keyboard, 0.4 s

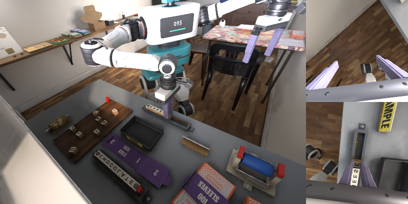R 37 487 464, 0 100 0, -60 0 -80, 23. L 460 298 619, 0 100 0, -92 0 -39, 128. Camera 526, -5 66 75, 100 8 0

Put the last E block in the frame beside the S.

R> z15
